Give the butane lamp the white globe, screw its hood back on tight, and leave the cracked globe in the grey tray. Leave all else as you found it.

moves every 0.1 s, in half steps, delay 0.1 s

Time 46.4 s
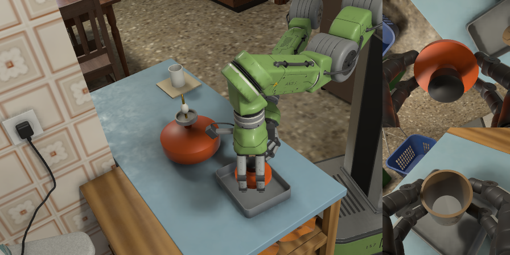C539 R510692455463558428411500546047t519469646i518532646m482533647r482468646e569648569 L507662408500600500515500599065t519541646i518459647m482459646r482541647e560625459

R498518498502500500500 Li501516498m501516498r501484498
R493540497504500499500 Li501516498m501516498r501484498
R490560494504500499500 Li501516498m501516498r501484498
R490568494504500499500 Li501516498m501516498r501484498
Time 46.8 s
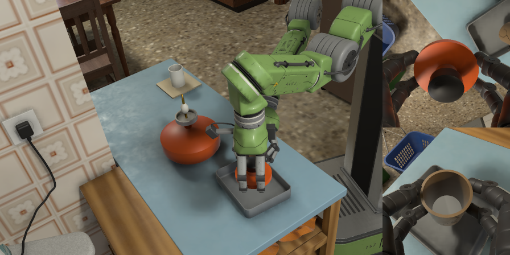C539 R509700454463560429411499546047t519469646i518532646m482533647r482468646e567648566 L507662408500600500515500599065t519541646i518459647m482459646r482541647e560625459

R495558495504500499500 Li501516498m501516498r501484498
R500538500 Li501516498m501516498r501484498
R503518503 Li501516498m501516498r501484498
Li501516498m501516498r501484498
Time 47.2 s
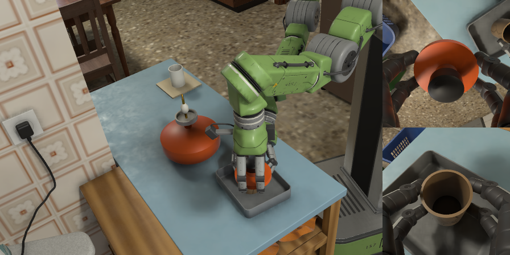C539 R508709453463562430411499546047t519469646i518532646m482533647r482468646e565647563 L507663408500600500515500599065t519541646i518459647m482459646r482541647e560625459

Li502516498m501516498r501484498
Li502516498m501516498r502484498
R500498502t500506499i500490498m500489498r500511498 Li502516498m502516498r502484498
R500500502t500502500i500497500m500496500r500504500 Li502516498m502516498r502484498
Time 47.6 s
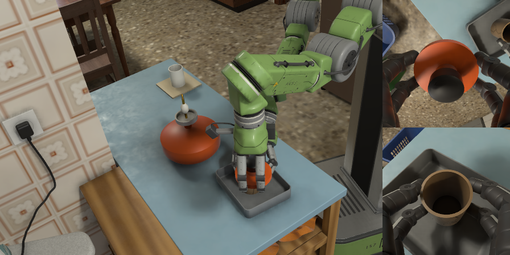C539 R508709453463562430411499546047t519469646i518532646m482533647r482468646e565647563 L507662408500600500515500599065t519541646i518459647m482459646r482541647e560625459

Rt500499500i500501500m500501500r500499500 Li502516498m502516498r502484498
Rt500499500i500501500m500501500r500499500 Li502516498m502516498r502484498
Rt500498500i500501500m500502500r500498500 Li502516498m502516498r502484498
Rt500498500i500502500m500502500r500498500 Li502516498m502516498r502484498
R502494502t500494500i500505500m500505500r500494500 Li502516498m502516498r502484498
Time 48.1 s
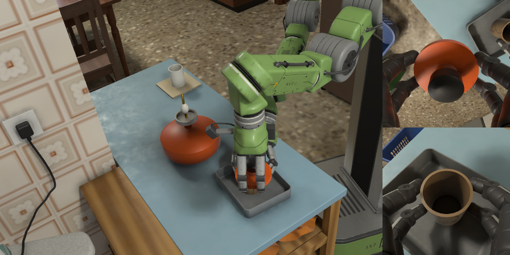C539 R508710453464562430411499546052t519466647i518535647m482536647r482465647e565647563 L507662408500600500515500599065t519541646i518459647m482459646r482541647e560625459

R504474507t500489500i500511500m500510500r500489500 Li502516498m502516498r502484498
R507448515t500485500i500515500m500515500r500485500 Li502516498m502516498r502484498
R506422527t500487500i500513500r500488500 Li502516498m502516498r502484498
R503402538502502498500 Li502516498m502516498r502484498
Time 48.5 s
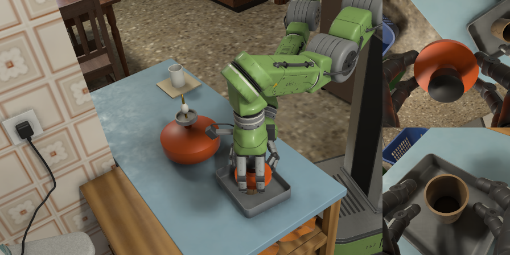C539 R509701456463562430411499546081t519451647i518549647m482549647r482451647e568648567 L507663408500600500515500599065t519541646i518459647m482459646r482541647e560625459

R490400554503506497500 Li502516498m502516498r502484498
R474406565505508495500 Li502516498m502516498r502484498
R458416575507510494500r500499500 Li502516498m502516498r502484498
R450422577509512494500 Li502516498m502516498r502484498
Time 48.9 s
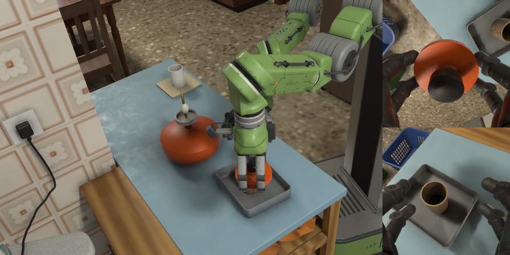C539 R504682468462565434413500550087t519448647i518552647m482551647r482449647e569647575 L508662408500600500515500599065t519541646i518459647m482459646r482541647e560625459

R446426580509514494500 Li502516498m502516498r502484498
R447428582509514494500e482486512 Li502516498m502516498r502484498
R448430586509512494500e480488513 Li502516498m502516498r502484498
R449436590509512494500 Li502516498m502516498r502484498
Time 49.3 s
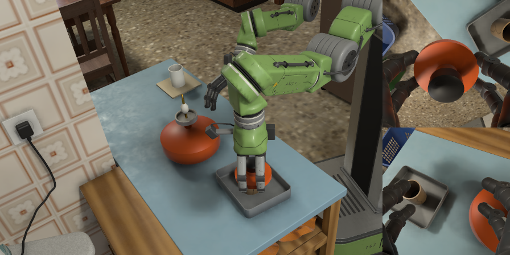C539 R493668485459570441418501557088t519448647i518552647m482552647r482448647e567645579 L507663408500600500515500599065t519541646i518459647m482459646r482541647e560625459

R450444594507514494500 Li502516498m502516498r502484498
R451454599507516496500 Li502516498m502516498r502484498
R453468607505514497500 Li502516498m502516498r502484498
R457480610504514499500 Li502516498m502516498r502484498
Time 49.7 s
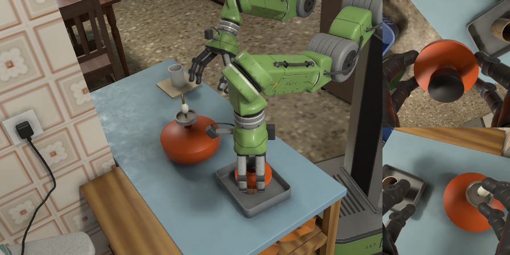C539 R483658505456573448424501565088t519448647i518552647m482552647r482448647e565642584 L507663408500600500515500599065t519541646i518459647m482459646r482541647e560625459

R462496613502514500500 Li502516498m502516498r502484498
R465506615502514500500 Li502516498m502516498r502484498
R469520616500514502500 Li502516498m502516498r502484498
R475530614499512504500 Li502516498m502516498r502484498
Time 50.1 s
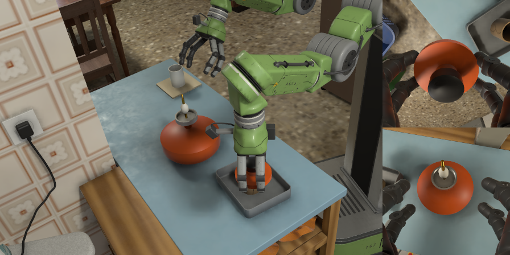C539 R476659528452574453430500572088t519448647i518552647m482552647r482448647e568644593 L507662408500600500515500599065t519541646i518459647m482459646r482541647e560625459

R481540613499512504500 Li502516498m502516498r502484498
R482542611499512504500 Li502516498m502516498r502484498
R482546609497512505500 Li502516498m502516498r502484498
R482546609497512505500 Li502516498m502516498r502484498
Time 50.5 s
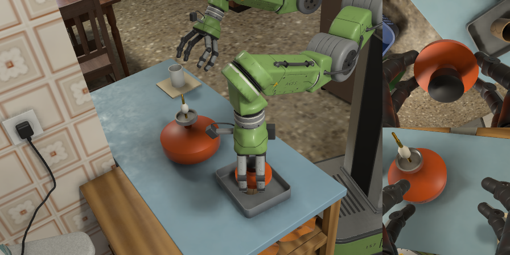C539 R472668550446571455436500577088t519448647i518552647m482552647r482448647e576648600 L508662408500600500515500599065t519541646i518459647m482459646r482541647e560625459

R482546609497512505500e522522517 Li502516498m502516498r502484498e498496500
R482546611497512505500 Li502516498m502516498r502484498
R482546609497512505500 Li502516498m502516498r502484498
R482548611497512505500 Li502516498m502516498r502484498
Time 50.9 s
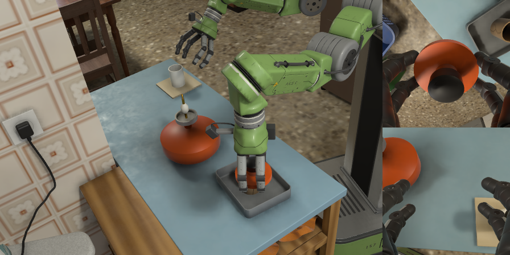C539 R468678573441569458442500582088t519448647i518552647m482552647r482448647e580651603 L507662408500600500515500599065t519541646i518459647m482459646r482541647e560625459

R482546609497512505500 Li502516498m502516498r502484498
R482544609499512504500 Li502516498m502516498r502484498
R483544606499512504500 Li502516498m502516498r502484498
R484542600497510505500 Li502516498m502516498r502484498
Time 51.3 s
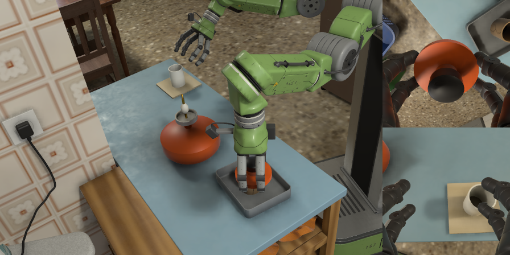C539 R464687595436566461449500586088t519448647i518552647m482552647r482448647e580653605 L508662408500600500515500599065t519541646i518459647m482459646r482541647e560625459

R487532579498508502500 Li502516498m502516498r502484498
R492522555500506502500 Li502516498m502516498r502484498
R496512530500504502500 Li502516498m502516498r502484498
Li502516498m502516498r502484498
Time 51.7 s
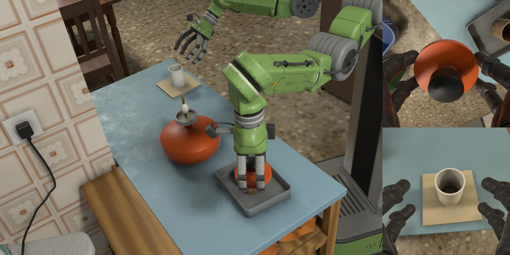C539 R461692607433564463452500588088t519448647i518552647m482552647r482448647e577654607 L507662408500600500515500599065t519541646i518459647m482459646r482541647e560625459

R502498502500502500500 Li502516498m502516498r502484498
Li502516498m502516498r502484498
R502498502 Li502516498m502516498r502484498
R500500502t500503500i500498500m500498500r500503500 Li502516498m502516498r502484498
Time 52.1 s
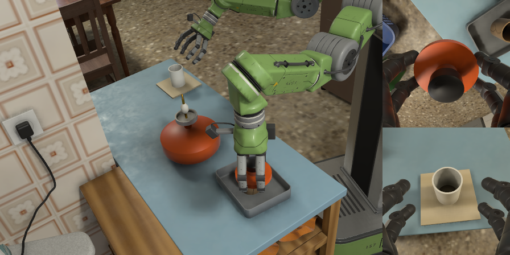C539 R461692607433564463453500588088t519448647i518552647m482552647r482448647e577654606 L508662408500600500515500599065t519541646i518459647m482459646r482541647e560625459

R494512499t500506500i500496500m500496500r500505500 Li502516498m502516498r502484498
R484526493i500496500 Li502516498m502516498r502484498
R475542487i500496500m500496500r500505500 Li502516498m502516498r502484498
R468550485i500495500m500496500r500505500 Li502516498m502516498r502484498
